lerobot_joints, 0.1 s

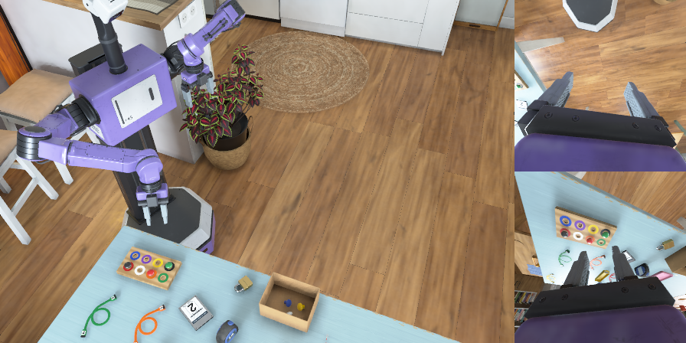R joints 130 41 48 103 -57 -89 114, 548 -257 192, 22 -25 -94, 60 80 -7, 43. L joints 145 52 74 125 94 117 -149, 326 151 344, 0 0 -100, 0 100 0, 94. Torso joints 729. Base. Camera 1441 -606 1375, -50 45 -74, 71 70 -5
{"right_j1.pos": 130.1, "right_j2.pos": 41.3, "right_j3.pos": 47.7, "right_j4.pos": 103.2, "right_j5.pos": -57.4, "right_j6.pos": -89.0, "right_j7.pos": 114.5, "right_grip.pos": 46, "left_j1.pos": 144.8, "left_j2.pos": 51.7, "left_j3.pos": 74.0, "left_j4.pos": 125.0, "left_j5.pos": 93.9, "left_j6.pos": 116.5, "left_j7.pos": -148.6, "left_grip.pos": 100, "t1.pos": 728.6, "forward.pos": 0.0, "left.pos": 0.0, "turn_left.pos": 0.0}

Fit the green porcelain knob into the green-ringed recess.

{"right_j1.pos": 123.5, "right_j2.pos": 36.6, "right_j3.pos": 44.1, "right_j4.pos": 96.2, "right_j5.pos": -67.2, "right_j6.pos": -82.8, "right_j7.pos": 123.8, "right_grip.pos": 38, "left_j1.pos": 144.8, "left_j2.pos": 51.6, "left_j3.pos": 74.0, "left_j4.pos": 124.8, "left_j5.pos": 93.9, "left_j6.pos": 116.6, "left_j7.pos": -148.7, "left_grip.pos": 100, "t1.pos": 728.0, "forward.pos": 0.0, "left.pos": 0.0, "turn_left.pos": 0.0}
